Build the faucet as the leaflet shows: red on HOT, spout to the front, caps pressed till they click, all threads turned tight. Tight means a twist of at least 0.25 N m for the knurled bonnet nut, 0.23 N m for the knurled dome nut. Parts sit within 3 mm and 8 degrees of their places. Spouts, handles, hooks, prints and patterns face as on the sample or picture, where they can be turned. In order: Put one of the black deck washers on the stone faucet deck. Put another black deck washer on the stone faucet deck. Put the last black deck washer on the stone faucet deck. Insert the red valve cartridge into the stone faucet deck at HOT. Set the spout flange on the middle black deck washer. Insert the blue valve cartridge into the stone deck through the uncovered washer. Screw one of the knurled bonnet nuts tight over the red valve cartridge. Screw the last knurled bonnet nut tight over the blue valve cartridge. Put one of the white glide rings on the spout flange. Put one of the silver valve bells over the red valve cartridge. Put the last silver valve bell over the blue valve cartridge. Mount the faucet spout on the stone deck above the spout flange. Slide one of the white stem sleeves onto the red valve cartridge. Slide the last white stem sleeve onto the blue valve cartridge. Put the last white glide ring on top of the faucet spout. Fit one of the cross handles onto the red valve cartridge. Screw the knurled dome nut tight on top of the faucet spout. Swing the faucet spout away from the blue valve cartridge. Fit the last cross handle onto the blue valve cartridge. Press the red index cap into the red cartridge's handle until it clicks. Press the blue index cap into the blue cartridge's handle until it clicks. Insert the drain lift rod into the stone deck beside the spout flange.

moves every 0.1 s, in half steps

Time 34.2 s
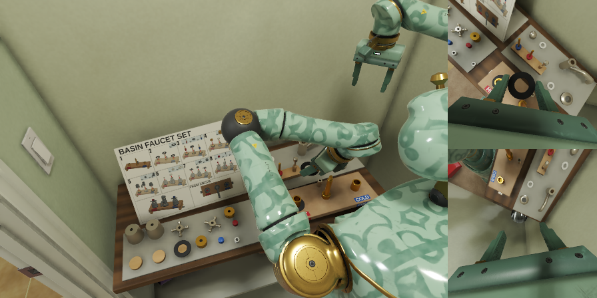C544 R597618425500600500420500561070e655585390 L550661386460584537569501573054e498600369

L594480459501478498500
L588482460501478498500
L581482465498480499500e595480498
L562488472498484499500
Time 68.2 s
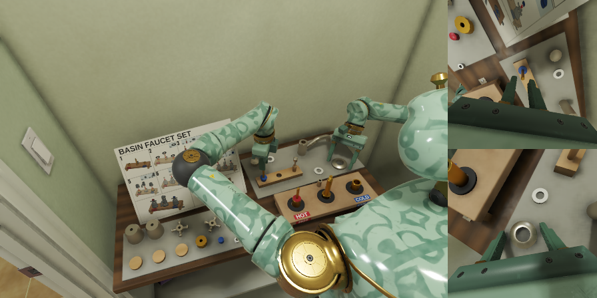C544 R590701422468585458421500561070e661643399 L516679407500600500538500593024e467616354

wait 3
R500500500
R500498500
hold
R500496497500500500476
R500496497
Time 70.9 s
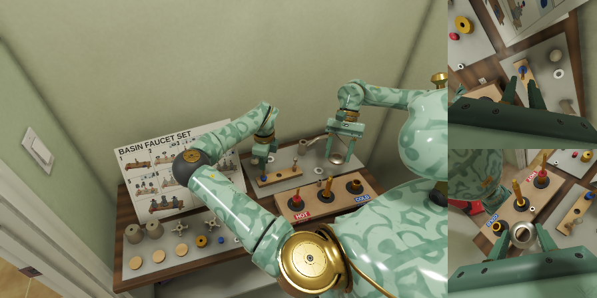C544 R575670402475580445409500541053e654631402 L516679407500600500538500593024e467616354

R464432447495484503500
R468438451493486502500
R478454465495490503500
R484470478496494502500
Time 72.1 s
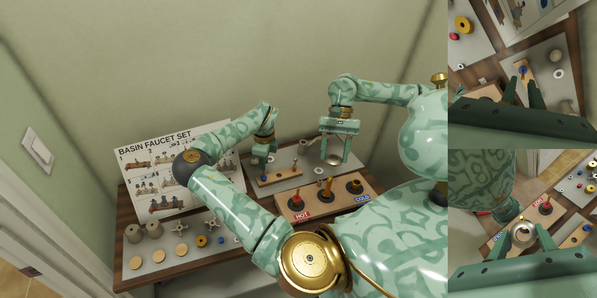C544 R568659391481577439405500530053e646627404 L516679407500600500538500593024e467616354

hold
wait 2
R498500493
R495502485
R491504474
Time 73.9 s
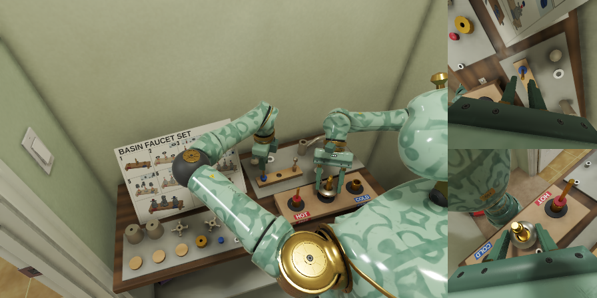C544 R564683380481577439405500530053e645642402 L516679407500600500538500593024e467616354

hold
hold
R500498500
hold
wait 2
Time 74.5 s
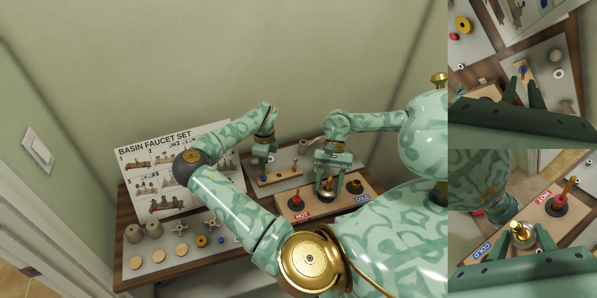C544 R564684380481577439405500530053e645642402 L516679407500600500538500593024e467616354

R500504500
R499508502
R498510499
R500508497
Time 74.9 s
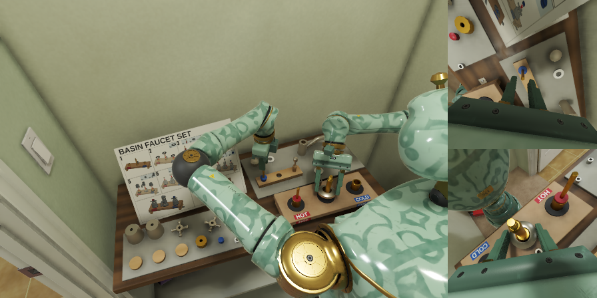C544 R564685380481577439405500530053e645643402 L516679407500600500538500593024e467616354

R501506496
R500506494503500500500
R500508497514500496500
R498506499525500493500
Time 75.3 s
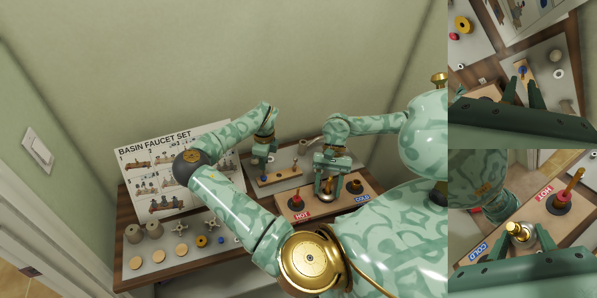C544 R564687380483581444405500530053e645643402 L516679407500600500538500593024e467616354

R498502499521500494500
hold
hold
hold
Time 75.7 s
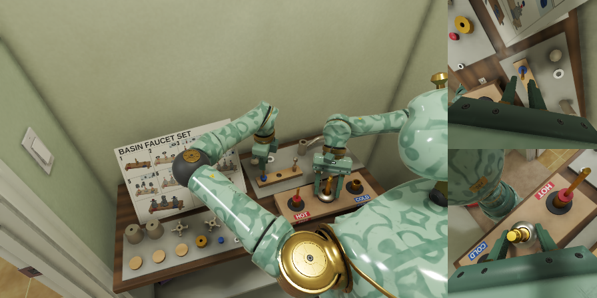C544 R564688379484585450404500530053e644640403 L516679407500600500538500593024e467616354

R501502498
R501506498
R500508500
R500508500
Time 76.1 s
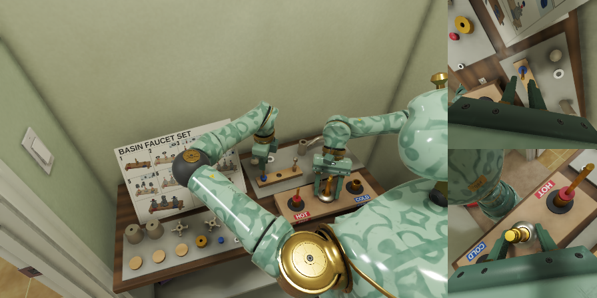C544 R564689379484585450405500530053e644641403 L516679407500600500538500593024e467616354

hold
hold
L500506500
L500516500
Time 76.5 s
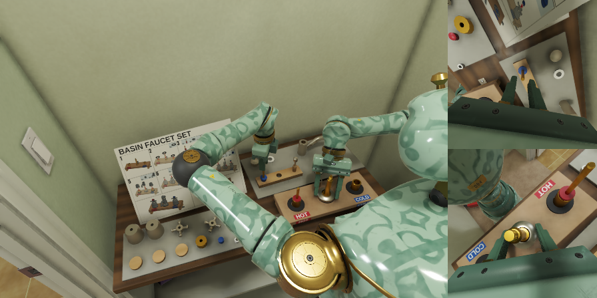C544 R564689379484585450405500530053e644641403 L516680407500600500538500593024e467616354

L500530500
L500542500
L498544499
L498538499
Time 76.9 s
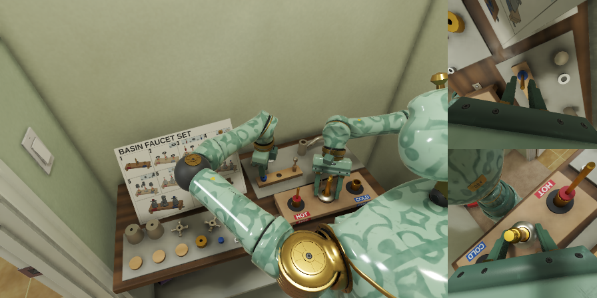C544 R564689379484585449405500530053e644641403 L516688407500600500538500593024e467621355

L501524498
L501514498
hold
hold
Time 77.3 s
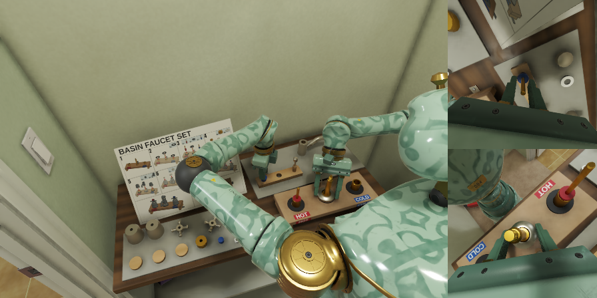C544 R564689379484585449405500530053e644641403 L516691407500600500538500593024e467623355

L500498500
R500502497500500500511 L500498500500500500476
hold
hold
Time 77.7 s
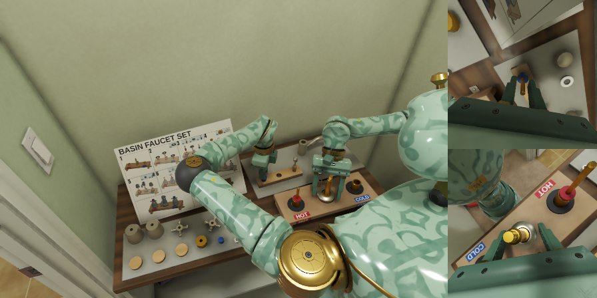C544 R564689379484585449405500530064e644641403 L516691407500600500538500593024e467623355

hold
hold
hold
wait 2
R502488501 L501490498
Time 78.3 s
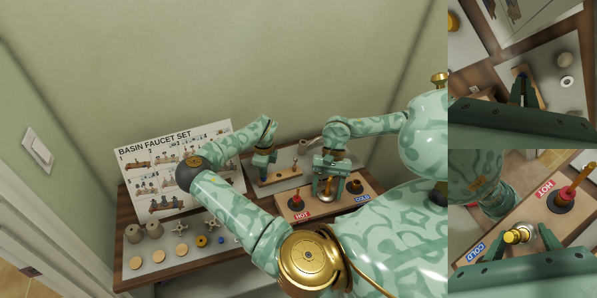C544 R564689379484585449405500530064e644641403 L516691407500600500538500593007e467623355

R503474503 L501480498
R510456516504502498500 L500466500
R519446533508506497500 L500458500
R531444553512508495500 L501462498
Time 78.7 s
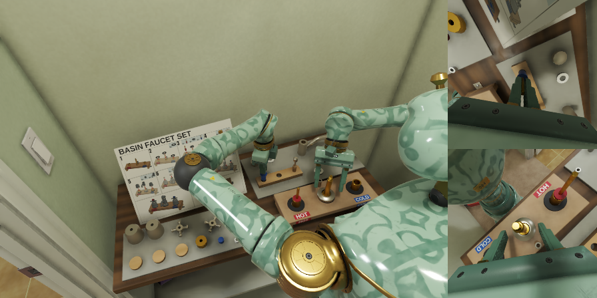C544 R566681383484587452405500532064e646635403 L516685408500600500538500593007e467620355

R538450570515510495500e533456499 L503472497
R542454579517512493500 L512480495
R545456582518512492485 L526480491
R545456582518512492500 L551470484
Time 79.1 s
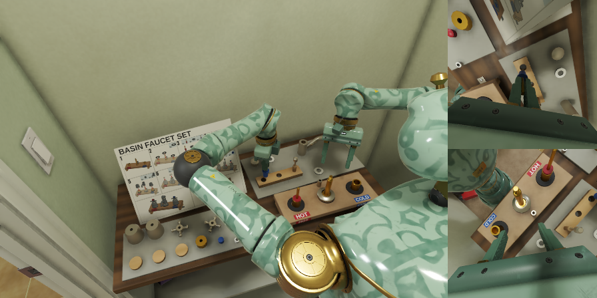C544 R573672397484591463408500539064e653625403 L517681407500600500538500593007e468617355

R545456582518512492500 L572460478e531472522
R547456583519512490500 L585454473
R545456582518512489500 L589452471
R544456583518512489500 L590454470
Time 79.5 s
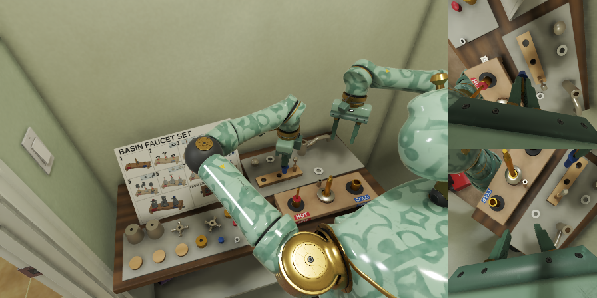C544 R584661418488597478412500548049e656615401 L536671402500600500538500593007e476611361

R544458583518512489500 L590460470
R545458582518512489500 L594472471
R545456582518510489500 L598484469
R542458576518510489500 L598494469
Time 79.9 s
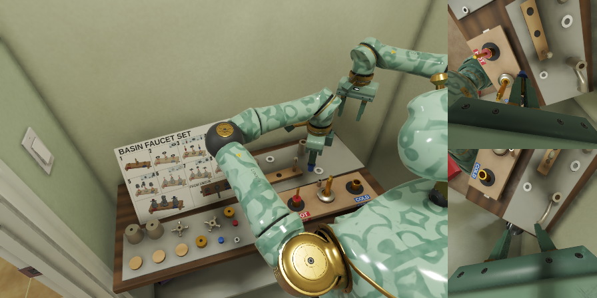C544 R594652436494599491417500556049e655606399 L556665395499600500538500593007e489608368

R536462571515510489500 L598498469
R528470553511508491500 L600498467
R518482534508504494500 L600498467
R510500516505502497500 L594500468
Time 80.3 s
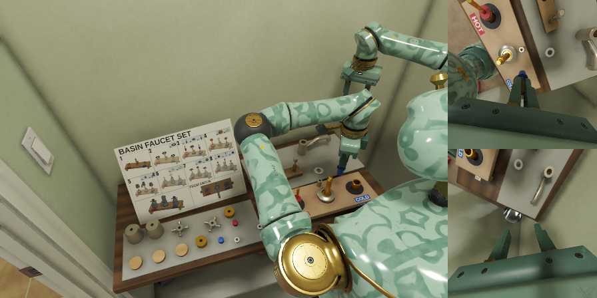C544 R600645448499600499420500560049e651601399 L577664389499600499538501593007e507608374

R502514504 L586500471
R498520499 L567500478
R498518499 L543500487
R498512499 L519502493
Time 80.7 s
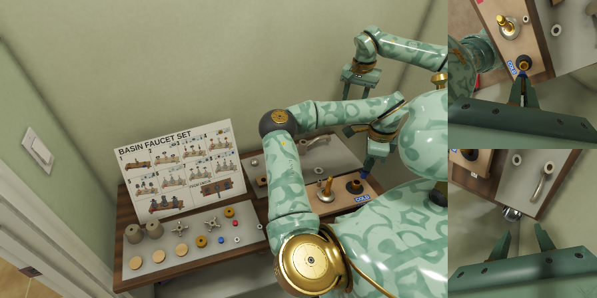C544 R600649448500600500420500561049e651603399 L592665384499600500538501593007e521608375

L505506497
L498512499
L498514499
L498512499
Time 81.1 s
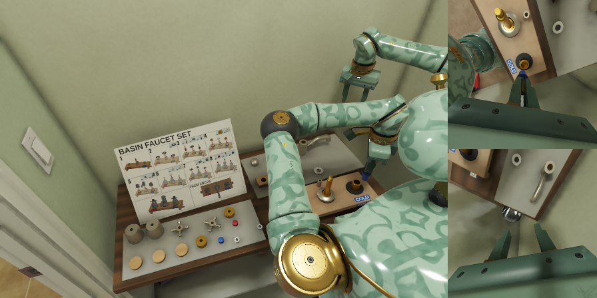C544 R600650448500600500420500561049e652603399 L593667384500600500538500593007e521610376

L500508500
hold
hold
hold
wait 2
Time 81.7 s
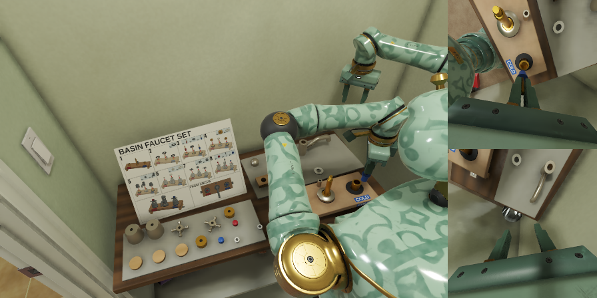C544 R600650448500600500420500561049e652603399 L593668384500600500538500593007e521610376

L490504502
L482510506
L478514507
L482514506
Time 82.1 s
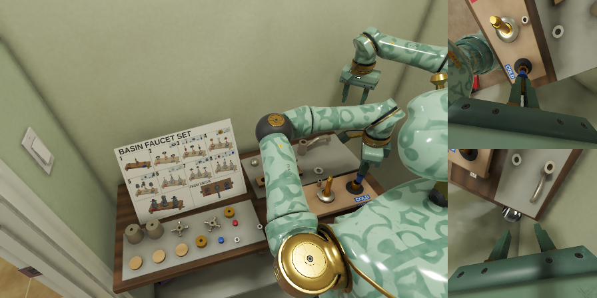C544 R600650448500600500420500561049e652603399 L589671386500600500538500593007e518612376

L492512503
L500510500
L501510498
L501512498
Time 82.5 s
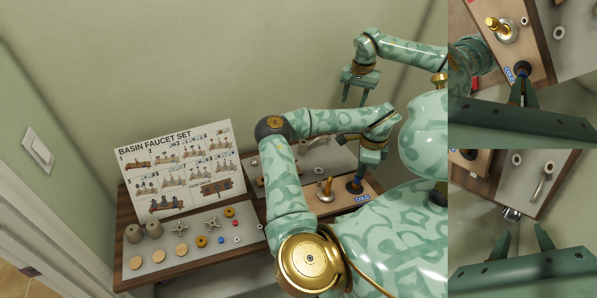C544 R600650448500600500420500561049e652603399 L589673386500600500538500593007e517613376

L501512498
L500512497
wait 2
L498506499
hold
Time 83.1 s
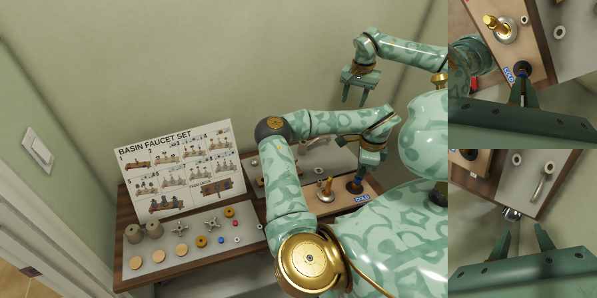C544 R600650448500600500420500561049e652603399 L589674386500600500538500593007e517614376

hold
L498512499
L498520499
L500526497
L500530497
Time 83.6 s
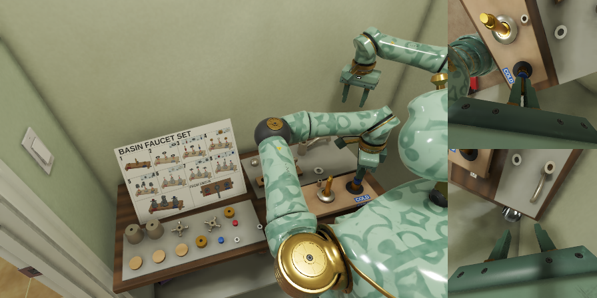C544 R600650448500600500420500561049e652603399 L589676386500600500538500593007e517615377

L500532497
L498530499
L498524499
L498524499
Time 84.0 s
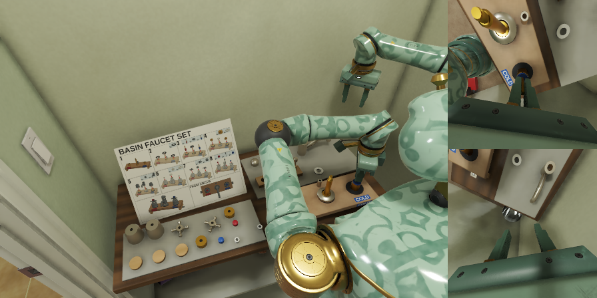C544 R600649448500600500420500561049e652603399 L589679386500600500538500593007e517617377

L498526499
hold
R502500501
hold
L498524499
L498514499
L498504499500500500511
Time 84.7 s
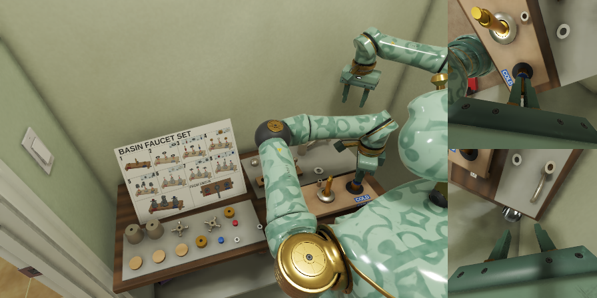C544 R600650448500600500420500561049e652603399 L589679386500600500538500593007e517617377

L500502497
hold
hold
L500496500
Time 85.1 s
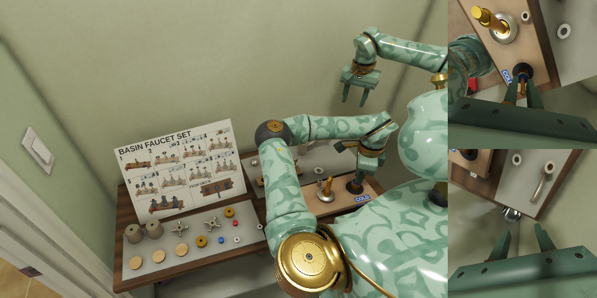C544 R600649448500600500420500561049e652603399 L589680386500600500538500593018e517617377

L500486500
L500470500
L498444499
L496424499
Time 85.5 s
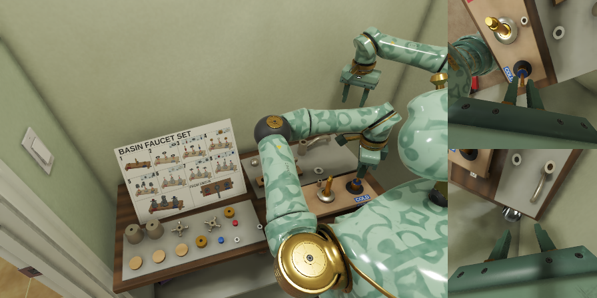C544 R600650448500600500420500561049e652603399 L589671386500600500538500593018e517613376

L481422497500498500500
L463436497500496500500
L435462496500494500500
L412482498500492500500
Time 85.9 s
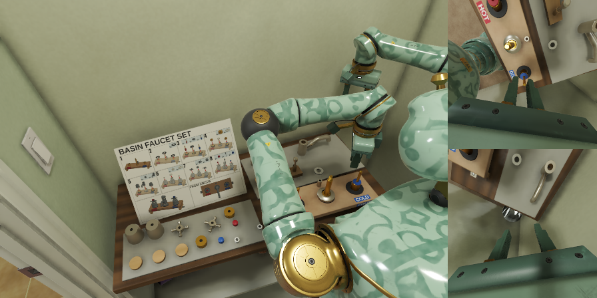C544 R601650448500600500420500561049e652603399 L581660385500600500535499594018e509605373

L398494496497490500500
L395500493499488502500
L394502490499488502500
L394500490499488502500
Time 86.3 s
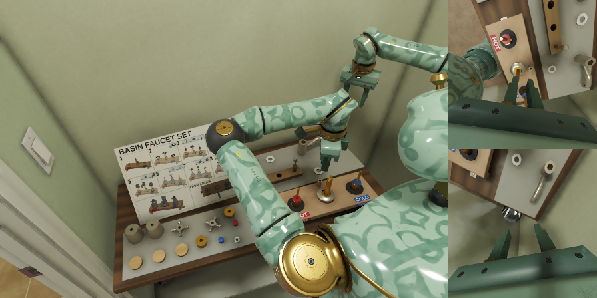C544 R600650448500600500420500561049e652603399 L559659384501600500527500596018e488605367

L394500488499488502500
L394500485499490502534
L395500483499490502500
L395500480499488502500
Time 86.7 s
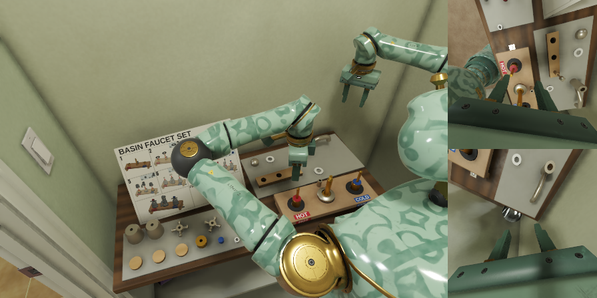C544 R600650448500600500420500561049e652603399 L533659381501600500518500598052e469607353

L396502476502488501500
L396502473502490501500
L399508470499490502500
L403518469499488502500
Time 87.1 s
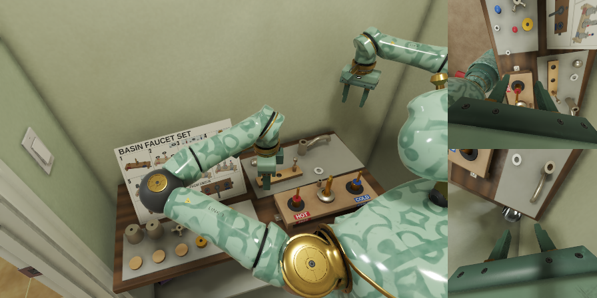C544 R600650448500600500420500561049e652603399 L511660375501600500510500599052e454610335

L407532467499488502500
L410542467499488502500
L413548466499490502500
L414552462500490503500
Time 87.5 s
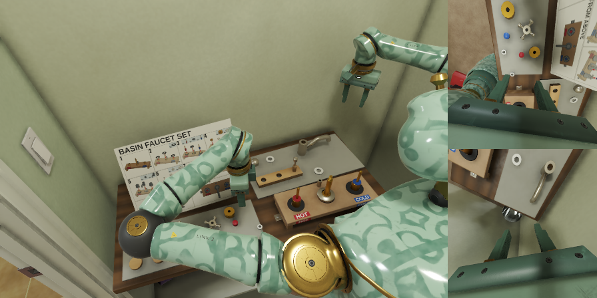C544 R600650448500600500420500561049e652603399 L493669367501600500502500600052e445617315

L415554461500488503500
L415554461499488502500
L416554459499490502500
L418552458500490503500
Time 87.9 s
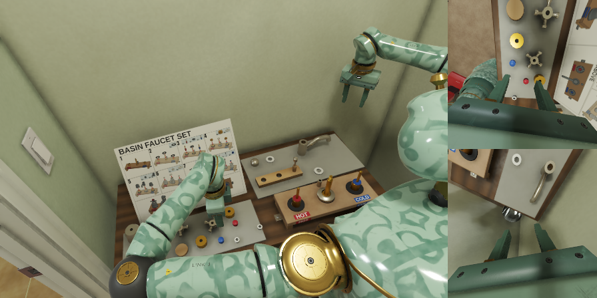C544 R600650448500600500420500561049e652603399 L475681359501600500494500600052e443626295

L420550457500490503500
L428546461499490502500
L446534471499492502500
L466522481
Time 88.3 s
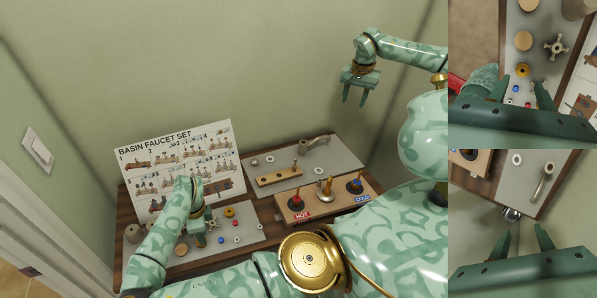C544 R600650448500600500420500561049e652603399 L461689352501600500488500599052e445629282

L484514491502498501500
L495512496
L498514499
L500516500
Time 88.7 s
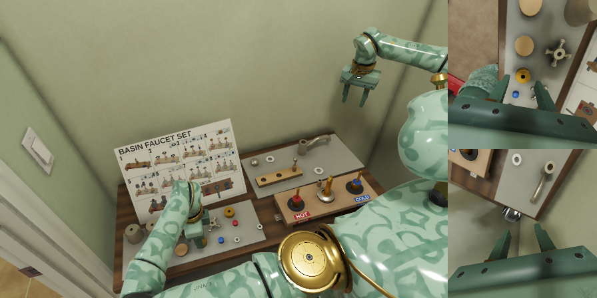C544 R600650448500600500420500561049e652603399 L460693351500600500487500599052e446630280

L501512498
L501508498
L500504500
L500502500
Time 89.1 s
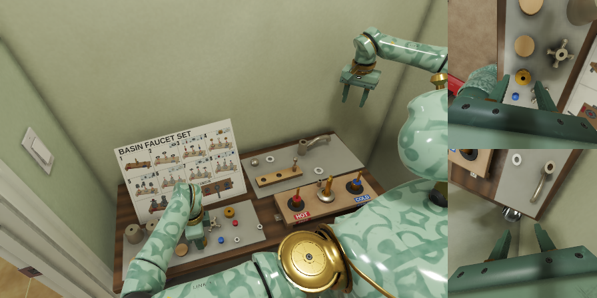C544 R600650448500600500420500561049e652603399 L460694351500600500487500599052e445630280

hold
L500500500
L500500500
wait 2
L500506500
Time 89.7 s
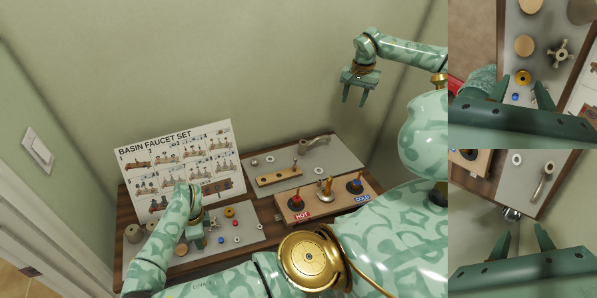C544 R600650448500600500420500561049e652603399 L460695351500600500487500599052e445630280

L500516500
L500524500
L500528500
L501524498
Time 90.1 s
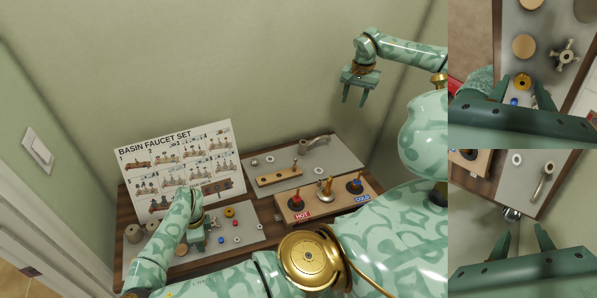C544 R600650448500600500420500561049e652603399 L460700351500600500487500599052e445630281

L501514498
L500506497
hold
L500500500
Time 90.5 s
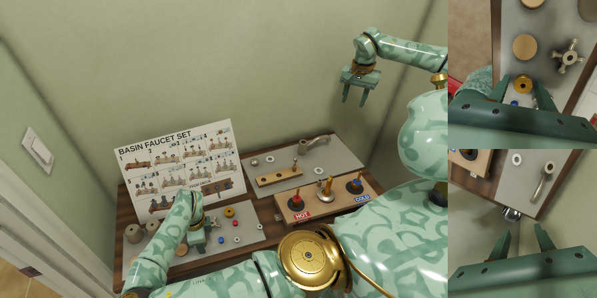C544 R600650448500600500420500561049e652603399 L460702351500600500487500599052e445630281

L500498500499500502473
hold
L500500500500500500500
L501500498
hold
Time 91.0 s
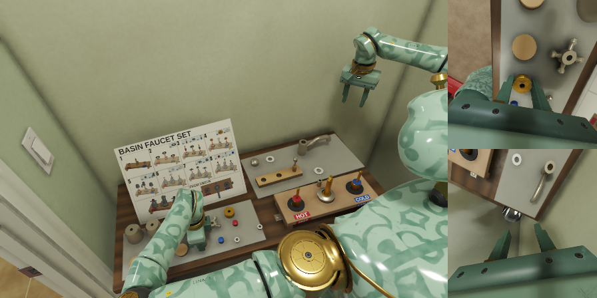C544 R600650448500600500420500561049e652603399 L460702351500600500487500599036e445630282

hold
L501490498
L503480500
L510464506
L521452516
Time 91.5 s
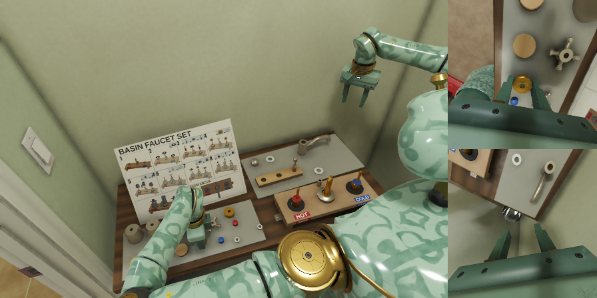C544 R600650448500600500420500561049e652603399 L460699351500600500487500599036e445630282

L540450530
L560452541
L574458549
L581462550e495474588
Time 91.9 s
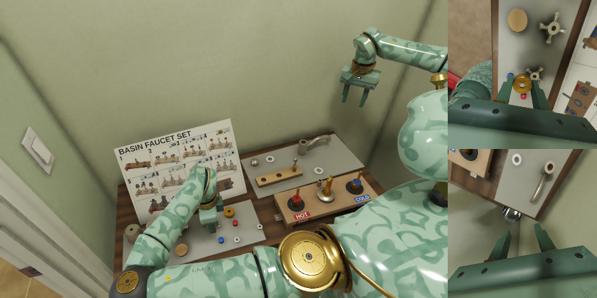C544 R600650448500600500420500561049e652603399 L472687360499600500487500599036e443627294

L587464546e501468591
L587462544e509466593
L588464539e513472588
L592462535e522470591
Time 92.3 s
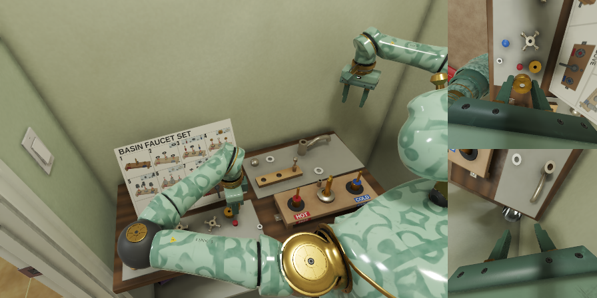C544 R600650448500600500420500561049e652603399 L490680370499600500487500599036e445620314

L594464526e527474587
L596462520e533474584
L599462514e541472584
L598464509e547472580
